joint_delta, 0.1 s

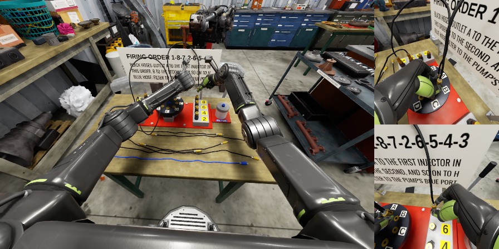R joints 68 -1 -20 36 35 -60 35, 739 -30 150, 2 61 -79, 98 -17 -11, 1, tips 16 35 124, 16 58 126, 6 45 63, -10 43 56, -22 42 51. L joints 70 6 -63 59 14 -95 132, 698 112 143, 54 -14 -83, -18 -98 6, 2, tips 15 -34 124, 16 -58 126, 7 -45 62, -10 -43 56, -22 -42 50. Torso joints 455. Base. Head 3 49. Camera 104 6 570, 65 4 -76, 6 -100 0

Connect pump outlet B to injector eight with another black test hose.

R469499499522495549491499t502523491i505476490m500500500r500500501l500500500 L481514485529473512533498t501487496i502513495m500500500r500500500l500500500 B500500500 E499500
